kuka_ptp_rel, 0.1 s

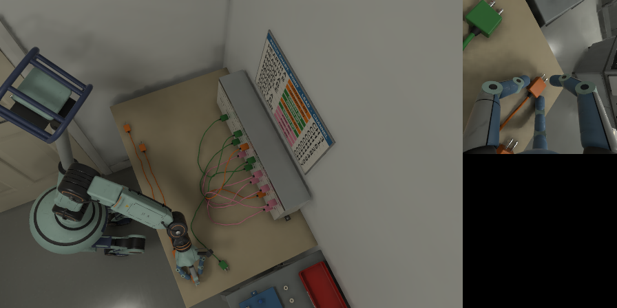R joints 20 2 107 -50 39 147, 478 -296 23, 25 -66 -71, -69 -63 35, 38, tips 0 -27 146, 24 13 146, -24 14 147. Torso joints 5. Base. Camera 496 -347 1478, 9 35 -93, 100 -4 8

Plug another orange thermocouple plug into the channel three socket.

PTP_REL {A1 0.14, A2 0.25, A3 0.11, A4 -0.28, A5 -0.33, A6 0.30}
GRIP(38.7)
